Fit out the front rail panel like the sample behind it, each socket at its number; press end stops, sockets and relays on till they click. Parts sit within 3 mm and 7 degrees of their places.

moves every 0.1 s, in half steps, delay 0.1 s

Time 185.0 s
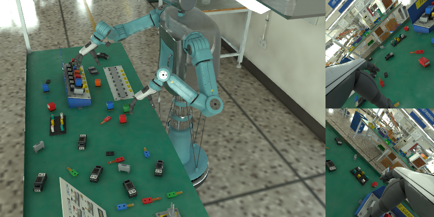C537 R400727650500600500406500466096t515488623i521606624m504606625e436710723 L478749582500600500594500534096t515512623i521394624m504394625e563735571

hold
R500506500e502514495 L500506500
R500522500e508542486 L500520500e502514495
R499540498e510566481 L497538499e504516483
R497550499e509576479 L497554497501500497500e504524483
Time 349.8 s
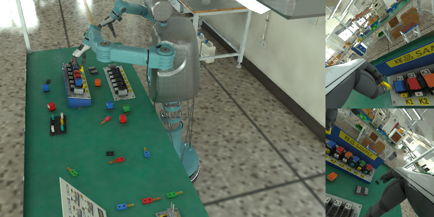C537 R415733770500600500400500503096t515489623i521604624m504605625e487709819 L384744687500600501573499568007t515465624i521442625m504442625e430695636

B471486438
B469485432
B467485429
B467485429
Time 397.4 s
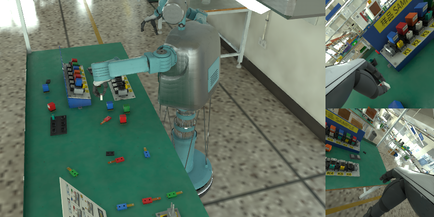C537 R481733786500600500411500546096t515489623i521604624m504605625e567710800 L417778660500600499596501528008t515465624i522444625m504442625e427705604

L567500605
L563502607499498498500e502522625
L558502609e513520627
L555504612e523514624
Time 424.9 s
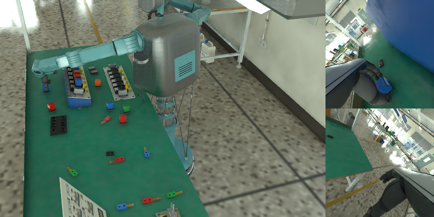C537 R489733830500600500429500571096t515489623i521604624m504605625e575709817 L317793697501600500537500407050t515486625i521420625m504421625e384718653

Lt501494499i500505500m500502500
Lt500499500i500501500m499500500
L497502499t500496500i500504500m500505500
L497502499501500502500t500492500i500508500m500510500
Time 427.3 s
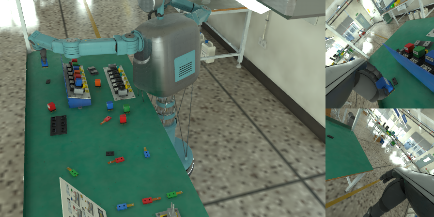C537 R489733830500600500429500571096t515489623i521604624m504605625e575709817 L321748706500600500530500405024t515474624i521434625m504434625e384698643

L564418568502508499500
L579434573499508498500
L590450575499508498500
L598466572500508500500
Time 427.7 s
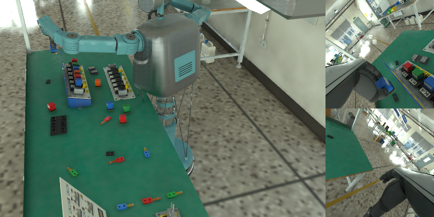C537 R489733830500600500429500571096t515489623i521604624m504605625e575710817 L338731723500600499524499403024t515474624i521434625m504434625e385690643

L602478568502508499500e502480506
L607490565502508499500
L611500563500508500500
L614508560499508498500
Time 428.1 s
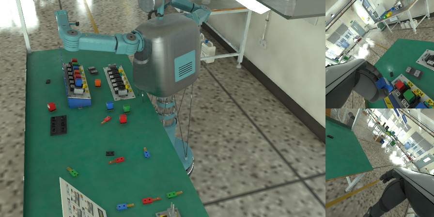C537 R489733830500600500429500571096t515489623i521604624m504605625e575709817 L361728737499600500518500402024t515474624i521434625m504434625e385686645

L613514556501508497500e495490527
L613522552501510497500e496486534
L614528549500510500500e495484538
L614534547500508500500
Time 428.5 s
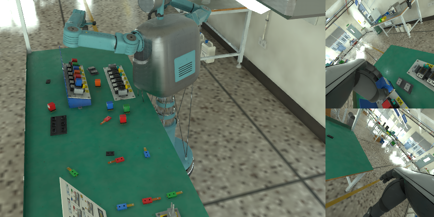C537 R489733830500600500429500571096t515489623i521604624m504605625e575709817 L385732748499600500512500401024t515474624i521434625m504434625e384684652

L612540543502508499500
L612546542501508497500
L608552539499506498500
L606560537500506500500e499506584
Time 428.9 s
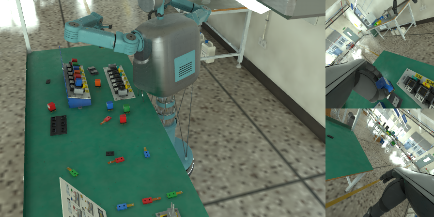C537 R489733830500600500429500571096t515489623i521604624m504605625e575709817 L409742757500600499507499400024t515474624i521434625m504434625e383684666

L601570535502506499500
L588572529502506499500
L568570522501506497500
L546562515
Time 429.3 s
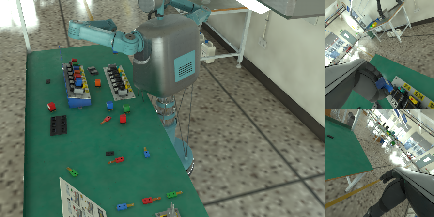C537 R489733830500600500429500571096t515489623i521604624m504605625e575710817 L427757763500600500502500400024t515474624i521434625m504434625e384690683

L527548509500502500500
L513530506
hold
L500502500
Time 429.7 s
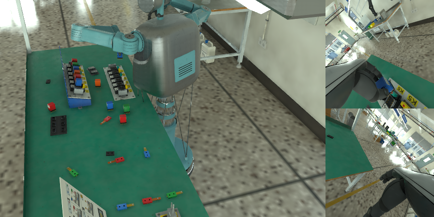C537 R489733830500600500429500571096t515489623i521604624m504605625e575710817 L431764765500600500501500400024t515474624i521434625m504434625e385695687

hold
hold
B499499504
B497496517
B494492535
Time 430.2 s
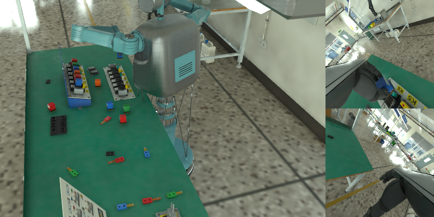C537 R487733830500600500428500569096t515489623i521604624m504605625e573710818 L430764763500600500503500400024t515474624i521434625m504434625e386695684

B491489550
B489487559
B489487561
B490487558
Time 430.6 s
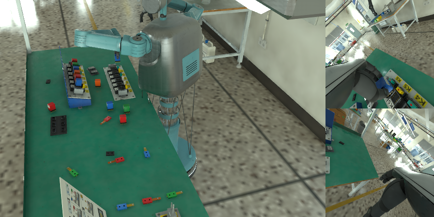C537 R474733826500600500418500558096t515489623i521604624m504605625e563710826 L427764751500600500518500402024t515474624i521434625m504434625e393695670

B491489549
B494492535
B497497517
hold
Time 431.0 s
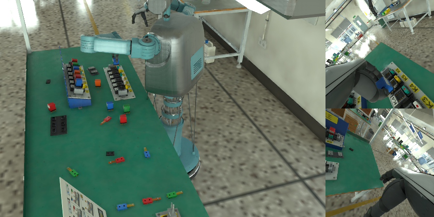C537 R462733820500600500411500546096t515489623i521604624m504605625e548710833 L426764740500600500531500405024t515474624i521434625m504434625e405695652

Lt500481494m501508497
hold
hold
hold
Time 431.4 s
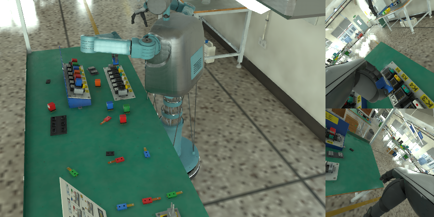C537 R462733820500600500411500546096t515489623i521604624m504605625e548710833 L426764740500600500531500405024t514474624i521435625m504434625e405695652

L501518497
L501538497
L501558497
L499566498
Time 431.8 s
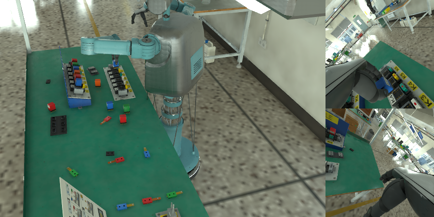C537 R462733820500600500411500546096t515489623i521604624m504605625e548710833 L426771740500600500531500405024t514474624i521435625m504434625e405701653

L501556497t502480495
L500538500
L500520500
hold
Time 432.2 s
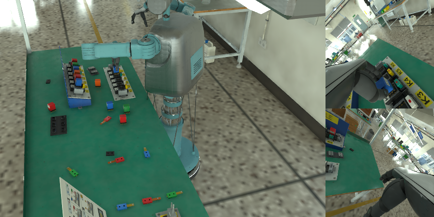C537 R462733820500600500411500546096t515489623i521604624m504605625e548710833 L426780740500600500531500405024t514474624i521435625m504434625e405707653

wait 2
L500500500t503477493i500515495
L499504503500498500500t503475492i500516494m500509496
L499510503498496501500i499516494
L499514503
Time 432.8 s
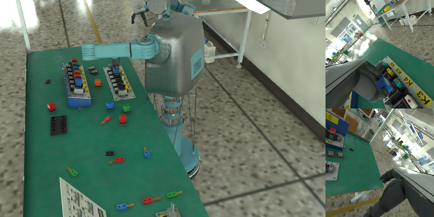C537 R462733820500600500411500546096t515489623i521604624m504605625e548710833 L426781740500600500532500405024t514474624i522435625m504434625e405708653

L501518502t504475492
L500518500
L500514500
L500512500
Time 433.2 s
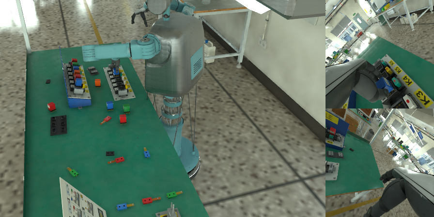C537 R462733820500600500411500546096t515489623i521604624m504605625e548710833 L426784740500600499533499405024t515474624i521435625m504435625e405711654

L500514500
L500516500
L499520498
L501522497
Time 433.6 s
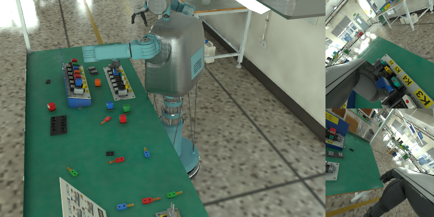C537 R462733820500600500411500546096t515489623i521604624m504605625e548710833 L426785740499600499533500405024t515475624i521436625m504435624e406711655

L501522497
L501522497
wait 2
L500512496t501486497i500508498m500504499
L500502496t500499500i500500501m500500501
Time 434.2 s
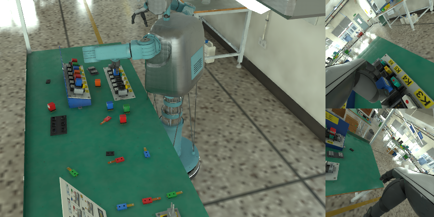C537 R462733820500600500411500546096t515489623i521604624m504605625e548710833 L426786740499600500533500405024t515475624i520436624m504436624e406712655

L501502497t500501500i500499500m500499500
Lt500502500i500499500m500499500
Lt500502499i500499499m500498499
Lt500503500i500498500m500498500
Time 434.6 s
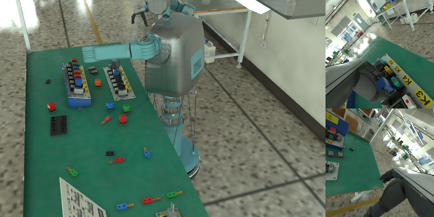C537 R462733820500600500411500546096t515489623i521604624m504605625e548710833 L426786740500600499533499405028t515477624i521434625m504434624e406712654

Lt500507500i500490500m500490500
Lt500512500i500482500m500484501
Lt500512500i500483500m500484501
Lt500508500i500490500
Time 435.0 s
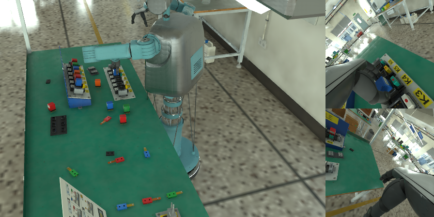C537 R462733820500600500411500546096t515489623i521604624m504605625e548710833 L426786740500600499533499405049t515486624i521421625m504422625e406712654

hold
hold
L500478500i500501500
L497452499t500505500i500495500m500495500
